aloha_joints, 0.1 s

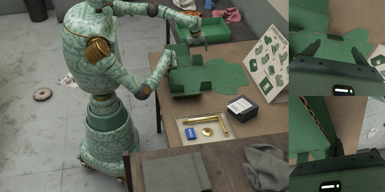R joints 44 11 -57 94 81 -96 -2, 422 57 44, 0 47 -88, -100 -3 -2, 3. L joints 81 21 -79 61 99 -97 -18, 626 163 116, 15 0 -99, 99 4 15, 100. Torso joints 337. Base. Camera 311 -1563 1282, -2 75 -66, 100 -3 -6
[1.420, 0.362, -1.378, 1.073, 1.724, -1.697, -0.310, 0.91, 0.773, 0.191, -1.002, 1.634, 1.405, -1.678, -0.039, 0.02, 0.337, 0.000, 0.000, 0.000]

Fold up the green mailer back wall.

[1.418, 0.354, -1.377, 1.059, 1.707, -1.684, -0.349, 0.91, 0.761, 0.186, -1.003, 1.609, 1.394, -1.663, -0.049, 0.00, 0.336, 0.000, 0.000, 0.000]
